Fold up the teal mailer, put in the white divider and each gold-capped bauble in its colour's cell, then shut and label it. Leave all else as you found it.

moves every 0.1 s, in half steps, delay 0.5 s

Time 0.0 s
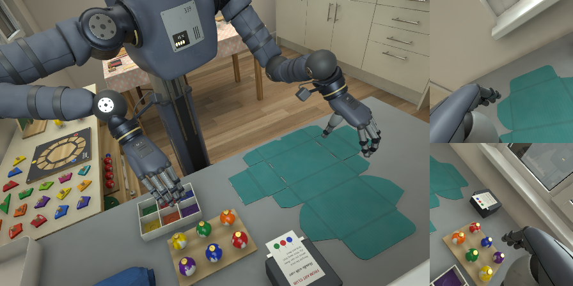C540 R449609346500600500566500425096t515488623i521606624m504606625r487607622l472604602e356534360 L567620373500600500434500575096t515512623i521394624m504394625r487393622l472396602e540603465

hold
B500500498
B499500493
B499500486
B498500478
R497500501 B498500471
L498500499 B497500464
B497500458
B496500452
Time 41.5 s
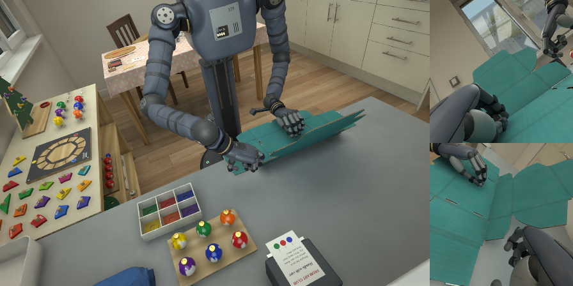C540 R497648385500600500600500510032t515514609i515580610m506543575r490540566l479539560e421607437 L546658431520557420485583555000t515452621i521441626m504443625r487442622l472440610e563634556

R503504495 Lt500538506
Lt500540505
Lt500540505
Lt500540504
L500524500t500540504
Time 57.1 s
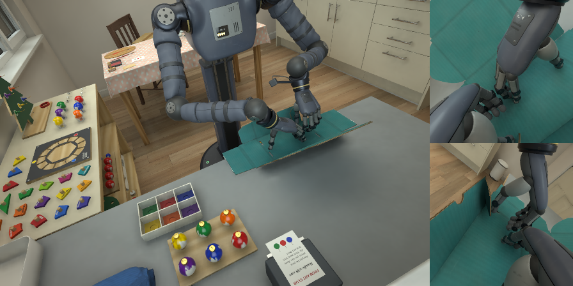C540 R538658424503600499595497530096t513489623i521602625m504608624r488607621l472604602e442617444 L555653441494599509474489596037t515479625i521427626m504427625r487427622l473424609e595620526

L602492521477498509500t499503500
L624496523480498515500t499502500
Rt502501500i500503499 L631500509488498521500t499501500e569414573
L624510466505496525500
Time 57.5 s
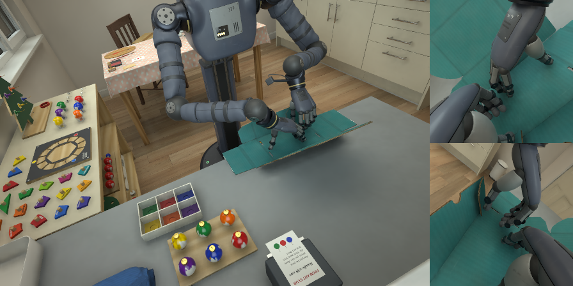C540 R538658424503600500595497530096t513489623i521601626m504607624r488607621l472604602e442617444 L556652442495600505473493596035t516477624i521427626m504427625r487427622l473424609e597620530

Rt503502501i500502499 L607514423518494527500
Rt503504502 L563514403517498521500
Rt503504502i500501500 L520514412509500511500
Rt502505502i500501500 L480512458502500501500
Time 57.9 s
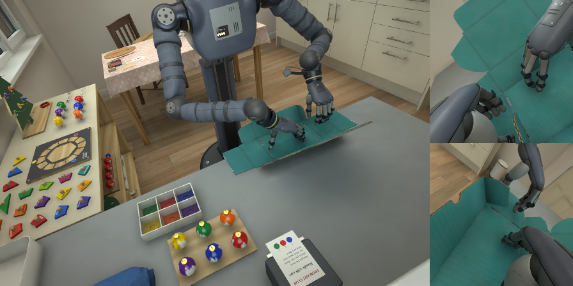C540 R538658424503600499595497530096t513488623i521602625m504607624r488607621l472604602e442617444 L577651446487599490472506596038t515480624i521427626m504427625r487427622l473424609e611606549

Rm500498502 L459506504
Rt502504501 L459506540496500495500
Rt502503501i500501500 L466504554494500491500
Rt502502501m500498501 L459506554490500486500
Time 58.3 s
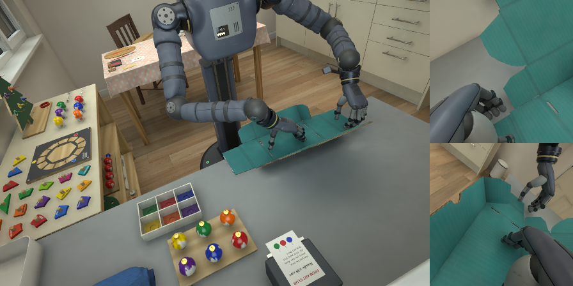C540 R538658424503600500595497530096t513487623i521602625m504607624r488607621l472604602e442617444 L595653431471596499471492595038t515480624i521427626m504427625r487427622l473424609e612604532

L447504544487500484500
Rt502502501 L434504526489500481500i501501499
Ri500501500 L430502508488500478500
L429500491488498475500
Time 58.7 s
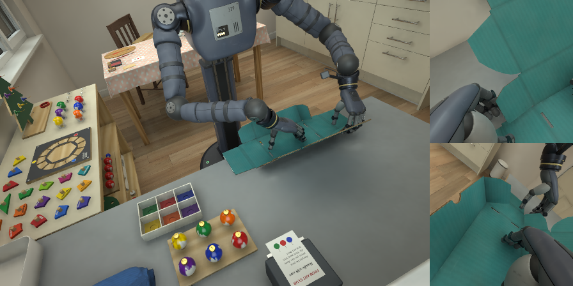C540 R538658424503600499595497530096t513488623i521603625m504608625r488607621l472604602e442617444 L588654433473596497470494595038t515480624i521426626m504427625r487427622l473424609e611606538

L433498474489498473500
Rt502501501 L443496456490498476500
L456500447491498482500e452536446
L476502443491498489500e470520451
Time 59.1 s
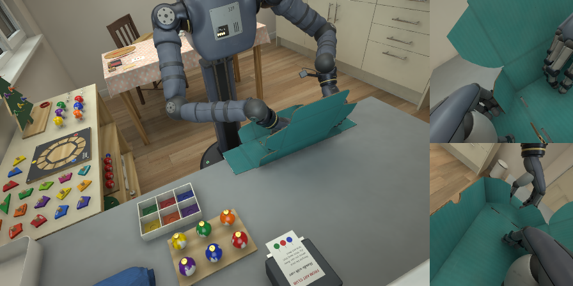C540 R538658424504600499595497530096t513488623i521604625m504607624r488607621l472604602e442617444 L577654441486598489470507595038t515480624i521427625m504427625r487427622l473424609e606612544

L495502446493500496500i500500501e482510462
L506502458497500498500e491504474
Rt502503501 L510502475497500501500
Rt502504501i500499500m500498501 L512502496499502504500i500498500
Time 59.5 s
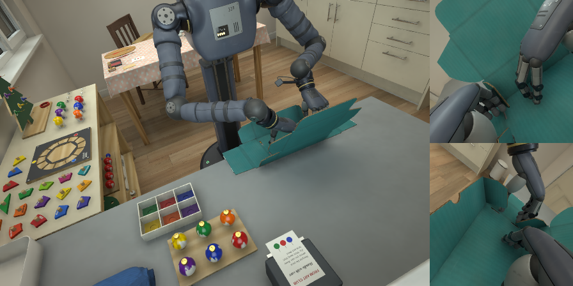C540 R538658424503600499595497530096t513488623i521604625m504607624r488607621l472604602e442617444 L564653435504598480470520593038t515480624i521427625m504427625r487427622l473424609e594622536

Rt502505502 L524500511503502509500
Rt502506502m500497501 L553498529507504522500i499498500
L580496539509506533500
L593492541507506536500
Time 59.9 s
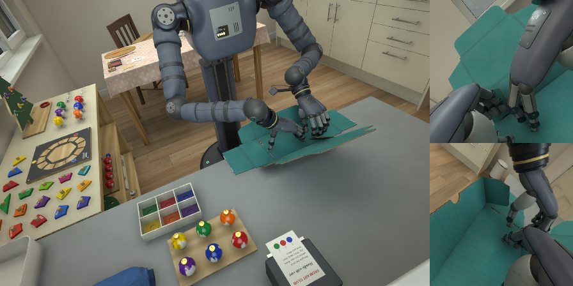C540 R538658424503600499595497530096t513487623i521604625m504607624r488607621l472604602e442617444 L563653426508597476471526592037t515480624i521428625m504427625r487427622l473424609e592623530

L589490533506504533500
L556494516504502522500i501501500
L521498502
R491530499
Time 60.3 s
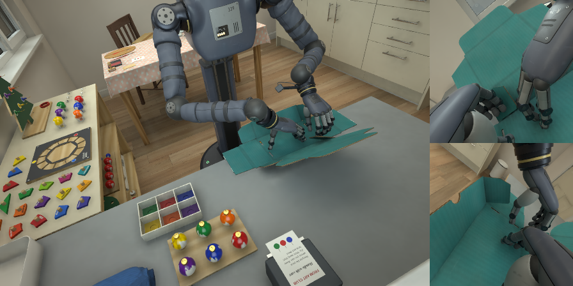C540 R538658424503600500595497530096t513488623i521601626m504608624r488607621l472604602e442617444 L570653430496598478471520594038t515480624i521427625m504427625r487427622l473424609e602616538

hold
hold
hold
L499504497
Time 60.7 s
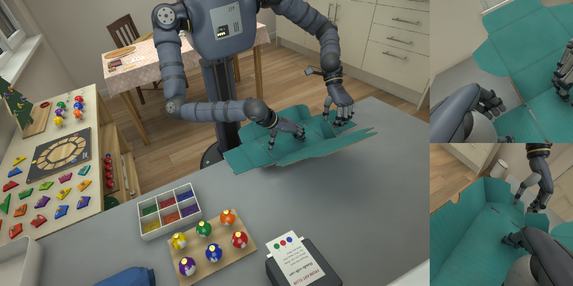C540 R538658424503600499595497530096t513488623i521601626m504607624r488607621l472604602e442617444 L584651436477596482470511595038t515480624i521426626m504427625r487427622l473424609e611605545

hold
L501504498
L501504498
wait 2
L489496534490498483500t500508500i500492500m500492500r500491500l500494500
